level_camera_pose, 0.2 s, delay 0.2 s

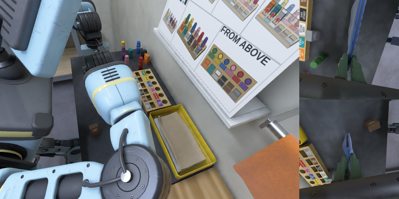R -116 483 377, -2 99 15, -94 4 -35, 7. L -187 484 566, 7 99 -12, -94 2 -35, 8. Base. Camera 1440, 7 77 64, 100 -9 0
R471621344498599515406504465007 L453621391507599488406502465008 B500500500

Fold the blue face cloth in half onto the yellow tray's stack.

R477615336506598517407512465004 L460616383514598490407510465008
